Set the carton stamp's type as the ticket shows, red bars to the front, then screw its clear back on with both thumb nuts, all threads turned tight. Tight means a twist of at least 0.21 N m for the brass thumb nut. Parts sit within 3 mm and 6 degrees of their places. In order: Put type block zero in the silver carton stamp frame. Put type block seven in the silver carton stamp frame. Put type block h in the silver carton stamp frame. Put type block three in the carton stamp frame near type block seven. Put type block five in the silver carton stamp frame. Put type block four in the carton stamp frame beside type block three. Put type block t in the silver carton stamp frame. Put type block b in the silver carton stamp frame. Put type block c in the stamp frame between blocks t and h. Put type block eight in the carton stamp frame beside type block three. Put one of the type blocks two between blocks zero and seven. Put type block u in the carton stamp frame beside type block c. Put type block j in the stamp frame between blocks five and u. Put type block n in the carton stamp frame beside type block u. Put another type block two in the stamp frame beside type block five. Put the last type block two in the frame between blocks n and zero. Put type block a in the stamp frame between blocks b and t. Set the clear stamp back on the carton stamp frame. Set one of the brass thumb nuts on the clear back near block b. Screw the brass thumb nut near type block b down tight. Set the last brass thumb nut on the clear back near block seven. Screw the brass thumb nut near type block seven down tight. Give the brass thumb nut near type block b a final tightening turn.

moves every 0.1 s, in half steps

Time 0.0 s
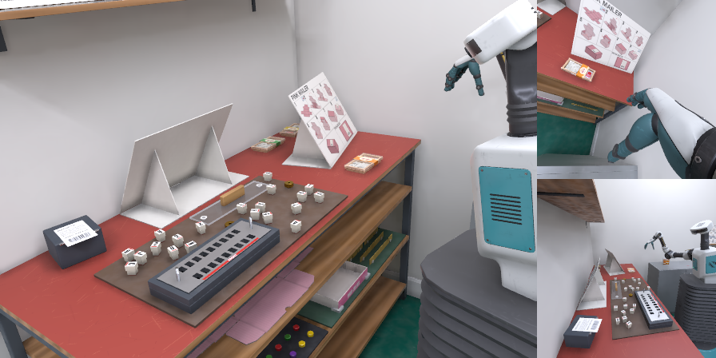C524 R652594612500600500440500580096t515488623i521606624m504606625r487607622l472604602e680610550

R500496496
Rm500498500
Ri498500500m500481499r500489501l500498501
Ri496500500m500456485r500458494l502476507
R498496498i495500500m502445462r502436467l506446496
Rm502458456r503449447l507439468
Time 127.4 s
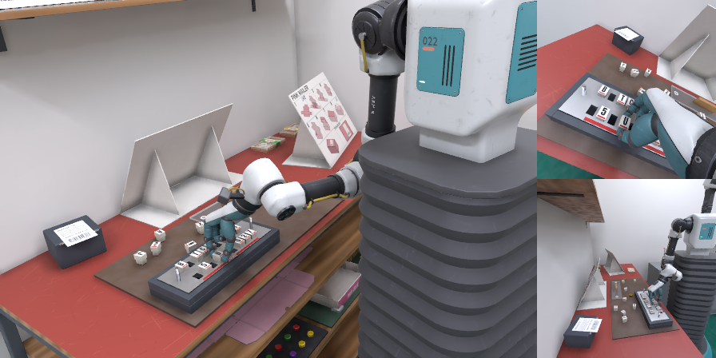C524 R460645472486597478420502560012t515527624i515564626m507546563r490543556l478542550e559608503

R500498498t500495500i500505500
Rt500495500i500507500m500498504r500498504l500498504
Rt501498500i500507500m500499506l500499503
Rr500498507l501498506
Ri500503500m499500506r500500504l501499502
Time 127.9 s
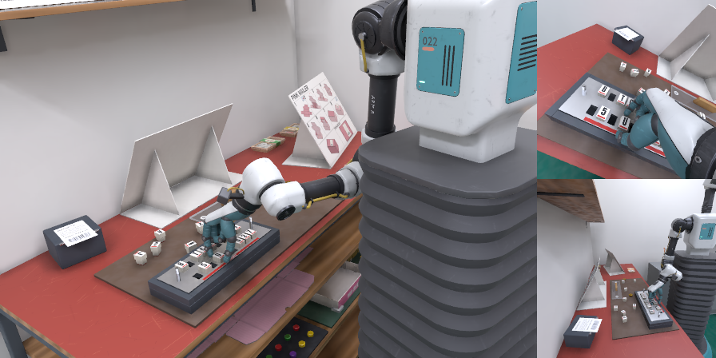C524 R460645472487597478420503560020t515523624i515572625m507544568r490541560l478540554e559608503

R502486498m499500505r500500502l500500502
R500468498t500498500i500503500m500499505r500500502l500500502
R482462502504500497500i500501500m500500502
R453474508511496493500i500499500m500500502r500500502
R417490516520492488500r500500502l500500502
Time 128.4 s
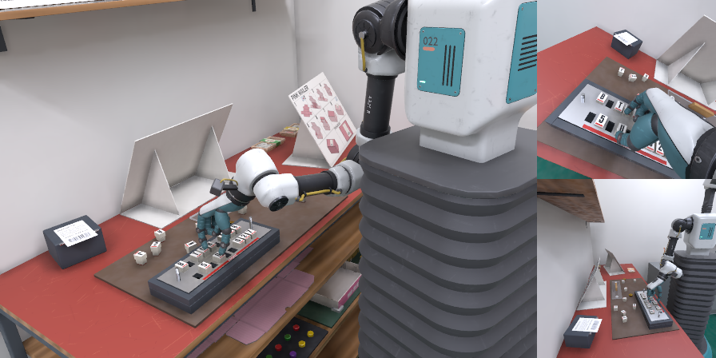C524 R457639473489597481419503559022t515521624i515574625m506544573r490541564l478540558e553608503

R388498524528488483500
R371500528533486482500
R368502528534486482500r500499501l501499501
R378502525532486484500
R392502523530488488500
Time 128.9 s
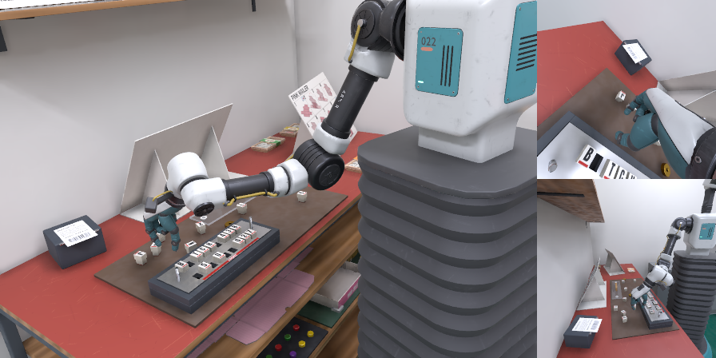C524 R426641481506600507413502550022t515521624i515573625m506544574r490540566l479539560e520601494

R407504521525488491500
R430508515521490495500
R452508510514494498500
R477504503508496499500
R494500499
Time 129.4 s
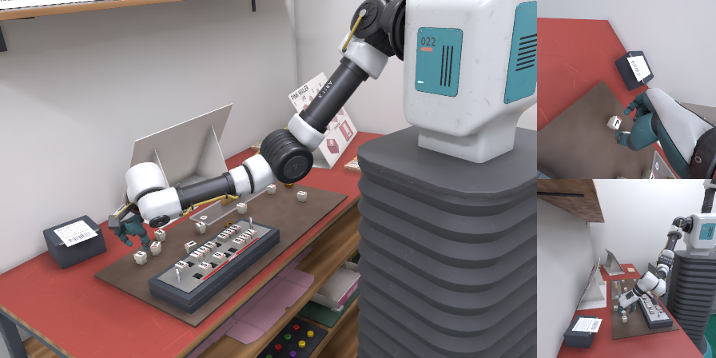C524 R409643486512597523410501544022t515521624i515573625m506544574r490540566l479539560e504591483

hold
hold
hold
hold
hold
R504496500
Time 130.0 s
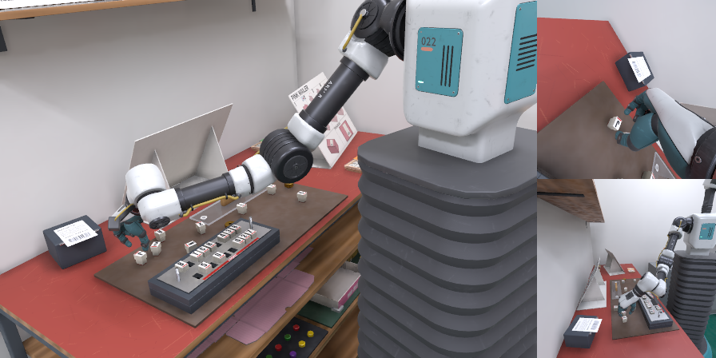C524 R409643486511597523410500544022t515521624i515573625m506544574r490540566l479539560e504591483

hold
hold
hold
R501510506500502500500
R500524512
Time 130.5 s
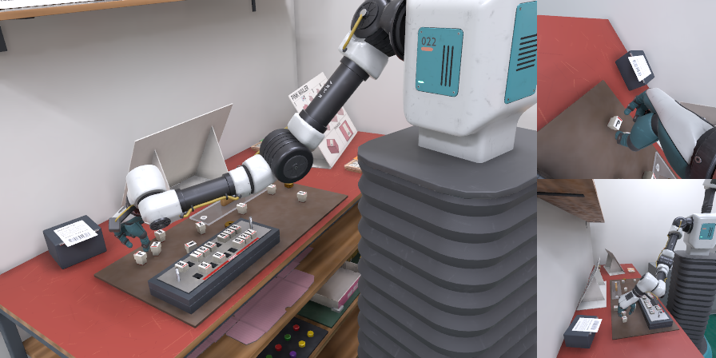C524 R409645487512597523410500544022t515521624i515573625m506544574r490540566l479539560e504591483

R501532510500502500500
R503532504t500505500i500495500
R504524500t500501500i500499500
R504514499t500506499i500494499m500500499r500500499l500501499
R502502498t500504500i500496500m501500500r500501500
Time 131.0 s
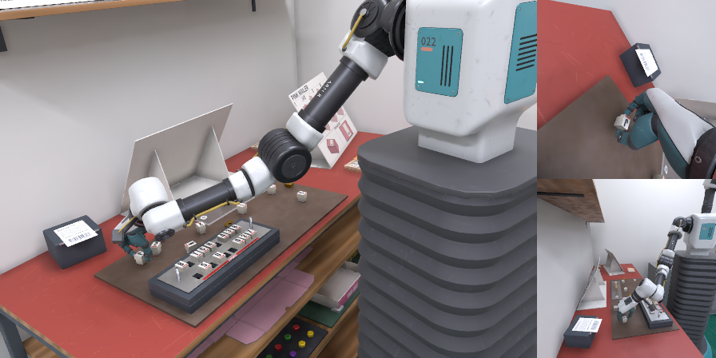C524 R409652488512597523411500545016t515525624i516569625m506544574r490540566l479539559e503590482

Rm500500501r500501500
R502496500i500497501m500500501r500500501
Rt500503500i500496500l500499501
Ri500497499m500500499
Rt500508498i500492497m500500498r500500498l500500499
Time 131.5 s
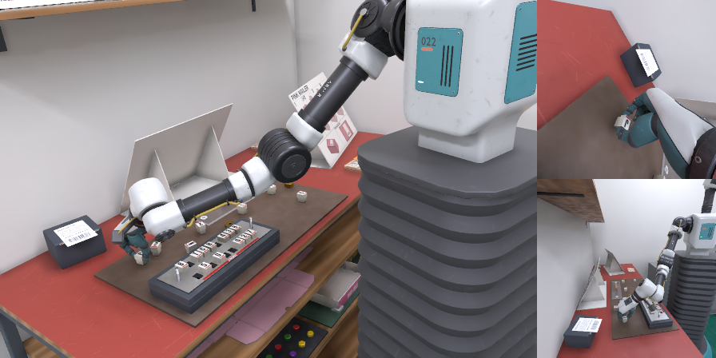C524 R409652488512597523411500545011t515528624i516566626m506544574r490540567l479539560e503590482

Rt501513496i502487496m500500497r500500497l501500497
Rt501514496m500500497
Rm500500497r500500497l501501497
Ri501487497m500500497r500500497l501500497
R504492500m500500497r500500497
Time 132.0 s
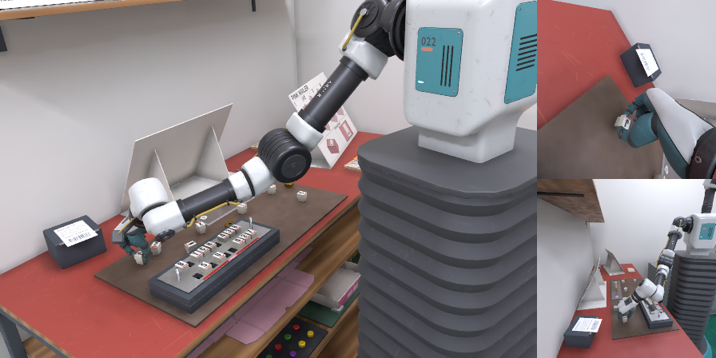C524 R409652488512597523411500545009t515530624i515565625m507544570r490540562l479539555e503590482

R504478500i501487496m500500497r500500497l500500498
R504462499500498500500
R513456494500482500500m500500497r500500497l500500498
R528460489500460500500
R544466485500436500500m500500497r500501498l500501498
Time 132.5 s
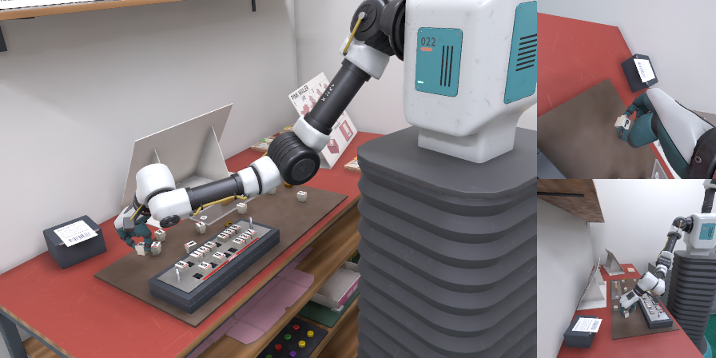C524 R412644487507597525404500527009t515529624i515564625m507544565r491540558l479539553e508594488

R551470482500422500500
R557472479500412500500
R557474479500408500500m500501498r499501499l500501499
R559476477498404500500
R559480477498406500500
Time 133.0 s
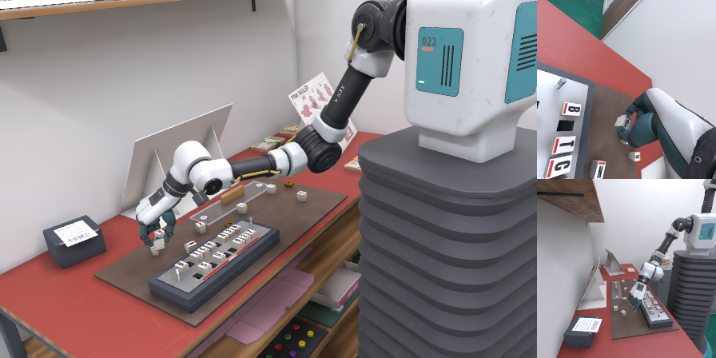C524 R425638481486596523413500450010t515529624i515564625m507545562r490541557l478541551e524599513

R557482479498406500500r500501499l500501500
R557484479498406498500
R557484479498404498500
R555486479498406498500
R555486481498406498500
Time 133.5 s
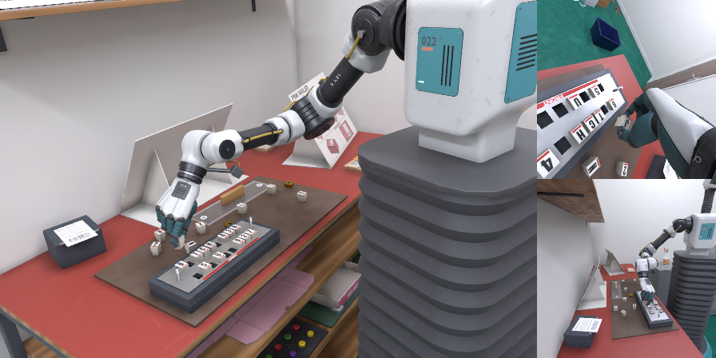C524 R439635475474596506479501402010t515529624i515564625m507545562r490542556l478542551e523585536

R553490480498406498500
R553492480498404498500
R551492480498406498500
R549494480498408498500
R547498480498414498500
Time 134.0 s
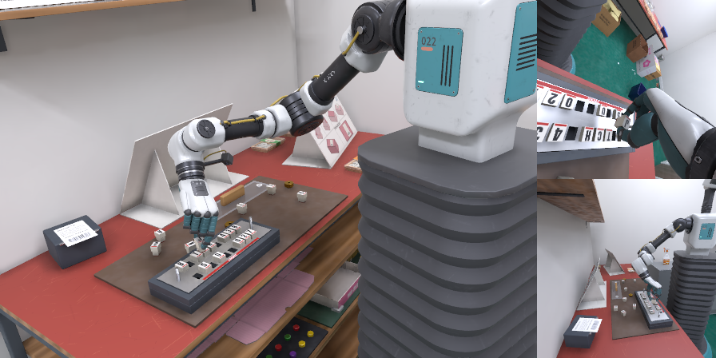C524 R453634470478596485558500419010t515529624i515564625m507545562r490542556l478542551e516582535

R536508482500430498500
R528516487500448498500
R515524494500472498500
R506530499
R500524498
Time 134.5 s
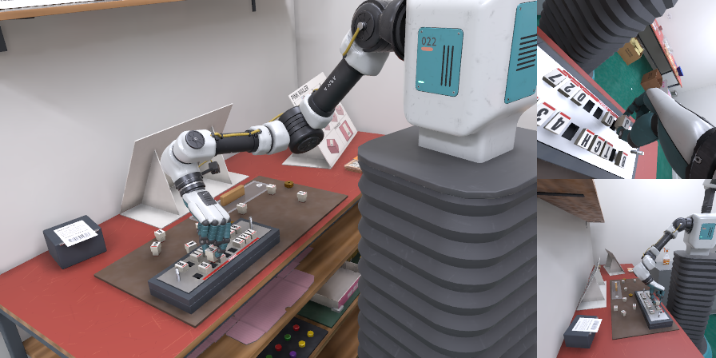C524 R458640467485596478581500441010t515529624i515564625m507545562r490542556l478542551e515589523

R500510498
R502500498502500500500
R502498500
hold
R500498498500500500500
hold
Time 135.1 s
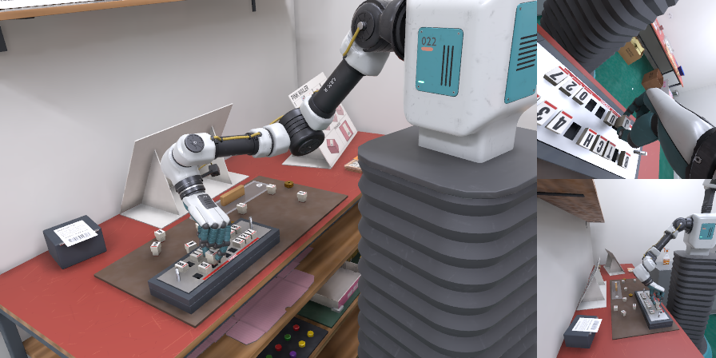C524 R458641467485597479581500441010t515529624i515564625m507545562r490542556l478542551e515590521

hold
R502496500
hold
R500498498
R498502498
R498504498
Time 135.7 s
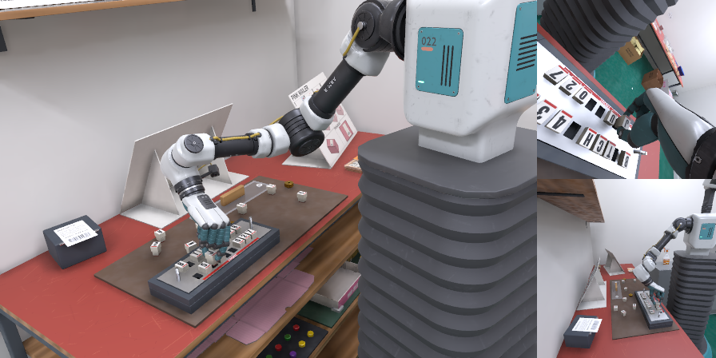C524 R458641467485597479581500441010t515529624i515564625m507545562r490542556l478542551e515590521

R500506498
R500506498
R500506498
R502506498
R502506498t500513496r500501500
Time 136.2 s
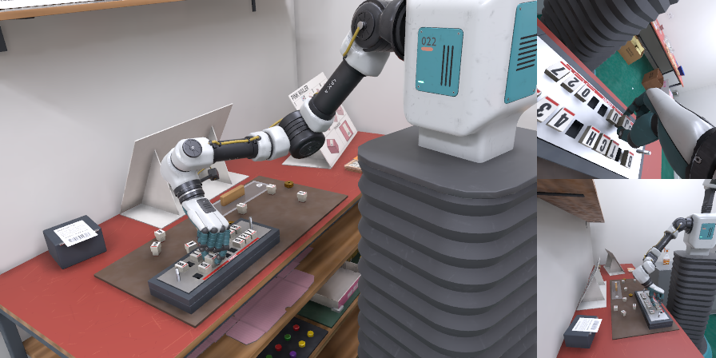C524 R457644467485597479581500441010t515529624i515564625m507545562r490542556l478542551e515591519

R502508500
R500506500t500508498i501493498
Rt500501500i500499500r500499500
R502498498t501498500i500502500
Rt501496500i500504500
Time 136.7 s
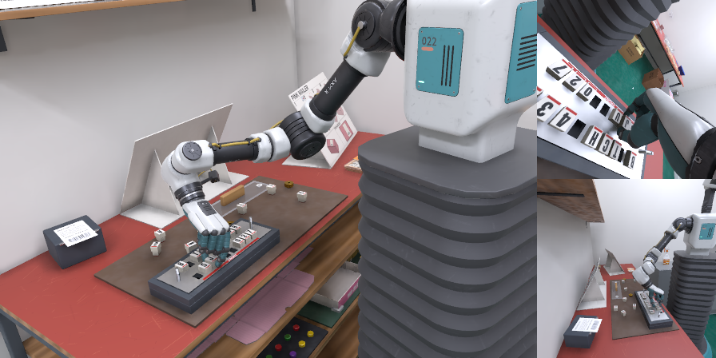C524 R457645467485597479581500441012t515528624i515566625m507545562r490542556l478542551e515591519

R502498498
hold
Rt500498500i500502500
Rt500498500
hold
Rt501498500
R500496498500500498500
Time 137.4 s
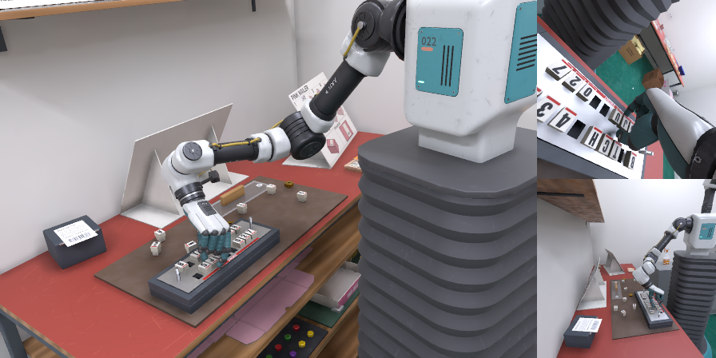C524 R457645467485597479581500441017t515524624i515569625m507545562r490542556l478542551e515591519

hold
R502498498
Rm500499505r500498502l500500502
Rt499500500m500498507r500497503l501498505
Rt500500501m500499506r500498503
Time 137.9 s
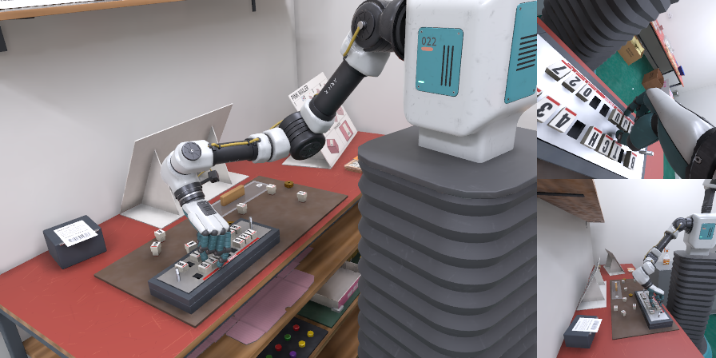C524 R457645467486597479581499441018t515523624i515569625m507543568r490539559l478541554e515591519

R500486498
R500466498t500498501i500503501r500501501
R497458506500512502500t500498500m500500502r500500502l500500502
R494468515500530500500r500501504l500499502
R488480529500554500500i500501500m500500504l500499503
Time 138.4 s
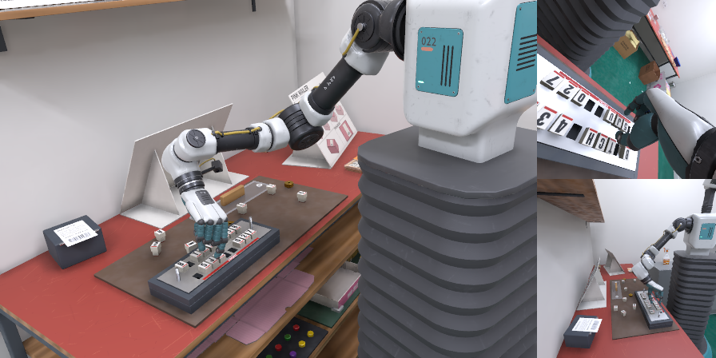C524 R456638469483597482571500430021t515521624i515572626m507543571r490540563l479540557e515588525

R481488538498572500500r500501503l500500502
R476492543498582502500r500500502l500500502
R474496543500588502500m499500501r500500502
R477498539500586502500
R477500537500580502500m500500501
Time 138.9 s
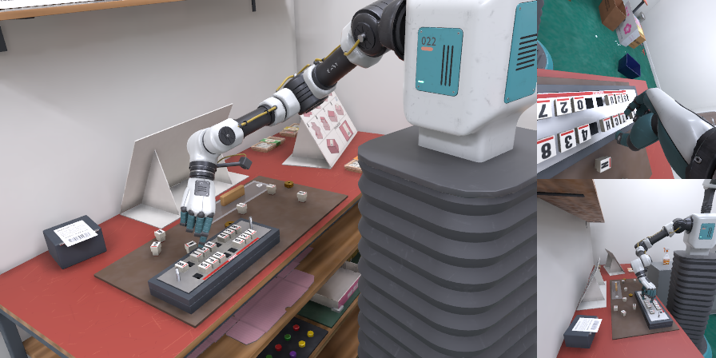C524 R450638481475597498506500400022t515521624i515573626m506543574r490540566l478539560e521571548

R477502535500574502500
R475504535500576502500
R475504535500576502500
R475508535500576502500
R475510535502574502500
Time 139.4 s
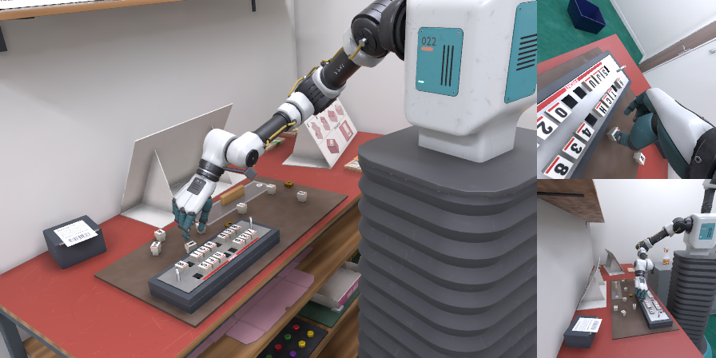C524 R444640492479597514443499418022t515521624i515573626m507543574r490540566l478539560e529573551

R480514530502560502500
R487518521502542500500
R493514511502524500500
hold
hold
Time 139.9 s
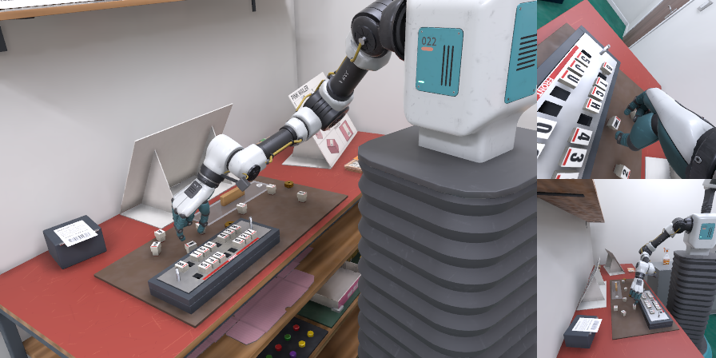C524 R441643496483597519423500436022t515521624i515573626m507543574r490540566l478539560e534582545

hold
R500498498
R500498498500502500500
R496506498
R492520499
R492532499
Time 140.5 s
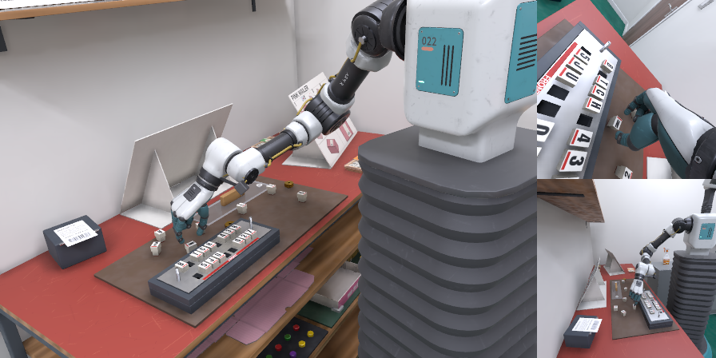C524 R440646496484597520423500437022t515521624i515573626m507543574r490540566l478539560e534584543

R496536498
R498530498t500505500i500494500
R500520498
R500508498t500505500i500494500
Rt500504500i500494500
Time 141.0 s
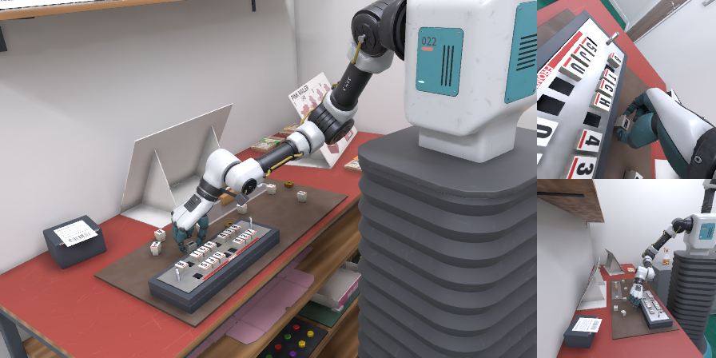C524 R440652496483597520423500437014t515526624i515567626m507543574r490540566l478539560e536590538

Rt500504500
Rt500502500i500498499
R502498498t500505499i501493498m500500499r500500499l501500499
Rt501510497i502488496m500500497r500500497l501500497
Rt501514496i502485496
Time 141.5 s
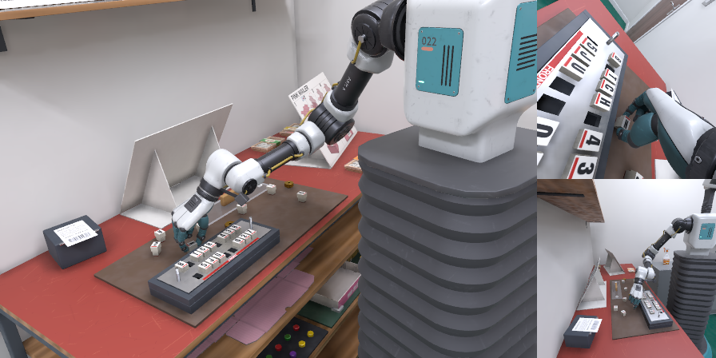C524 R440652496483597520423500437010t515528624i516563625m507543572r490540564l479539558e536590538

Rm500500497r500500497
Rt501514496m500500497r500500497l500500498
Rm500500497l500500498
Rm500500497r500500497l501500498
Rm500500497r500500497l501501498
R498498498
Rm500500497r499501498l500500498
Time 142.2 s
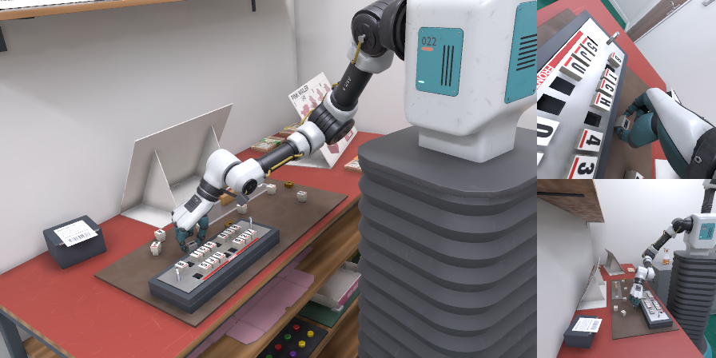C524 R440652496483597520423500437010t515529624i515563625m507544567r491540559l479540554e536590537

Rm500500497r499501498l500500498
hold
hold
R500480498m500501499r500501499l500501499
R502460498502498500500
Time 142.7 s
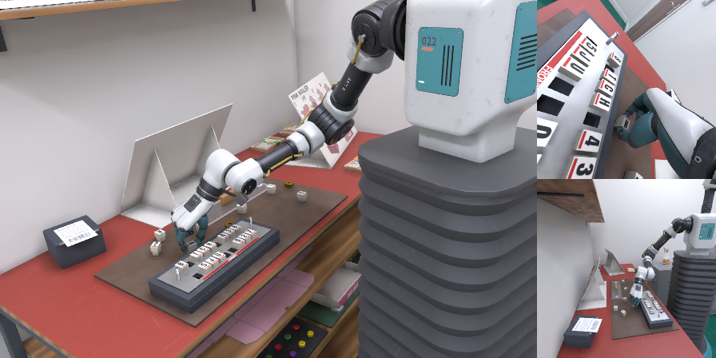C524 R439651496483597520423500437010t515529624i515563626m507544564r490541557l479541552e535589538

R509442493504484497500
R518436484509466491500r500502499l500501499
R530440473516444488500
R538450467520428486500
R545460465519420490500
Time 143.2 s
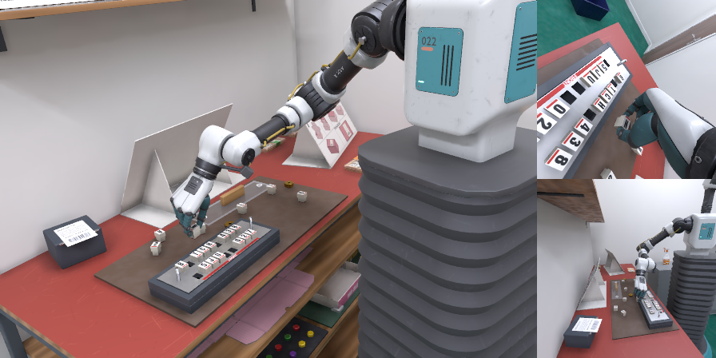C524 R445637492482596524451512414010t515529624i515563626m507545563r490543556l478542551e527574549

R545466465515416494500
R547472466506412497500
R546476468500410496500
R544482471493410495500
R542488473487410494500
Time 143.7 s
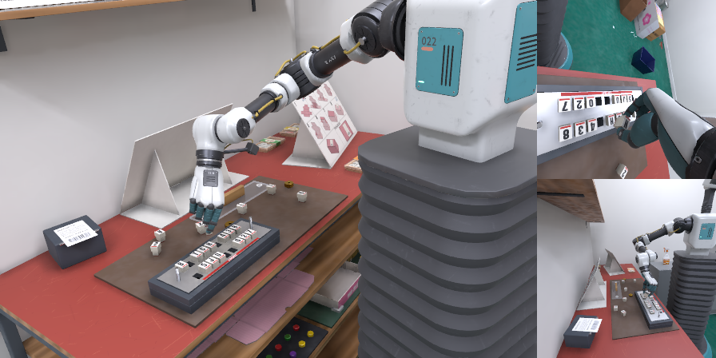C524 R456631483471595510525518405010t515529624i515563626m507545563r490543556l478542551e518561553

R535496476483414490500
R533504476482418486500
R527520477482432486500
R519536480488450486500
R512542487495474491500
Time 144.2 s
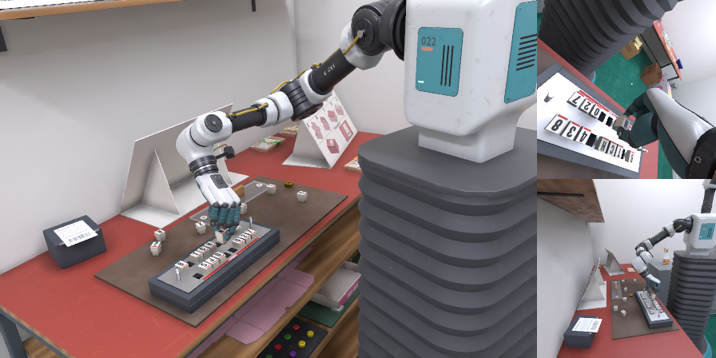C524 R464635477483596480578501437010t515529624i515563626m507545563r490543556l478542551e517577541

R505536493499490496500
R502524498
R502510498
R502500498
hold
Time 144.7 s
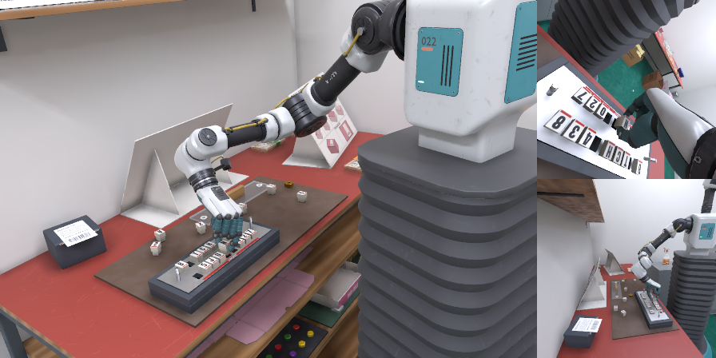C524 R465641477486597479581499441010t515529624i515563626m507545563r490543556l478542551e518583536

hold
R500500498
R500504498500502500500
R500506498
R500508498
R500508498
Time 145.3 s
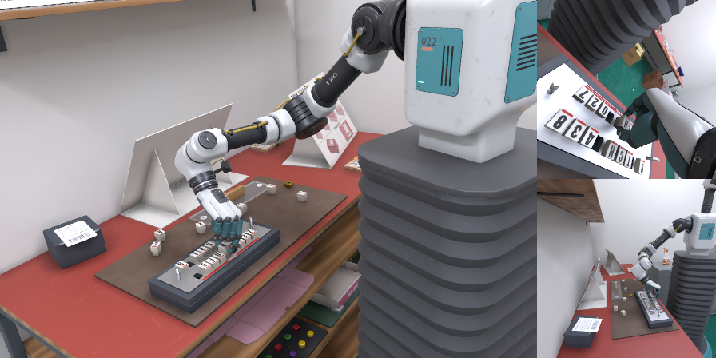C524 R464643476485597479580499440010t515529624i515563626m507545563r490543556l478542551e519584535

R502508498
R502508498
R502508498
R500506500t500508498i501492498
Rt500501500i500499500
